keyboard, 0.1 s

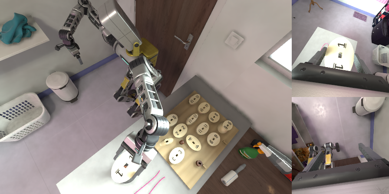R -461 865 756, 0 100 0, -66 0 75, 110. L -28 578 10, -46 72 -53, -75 0 66, 83. Base. Camera 1827, 7 89 45, 100 -8 0

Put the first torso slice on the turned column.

L> a2 s2 e1 x10
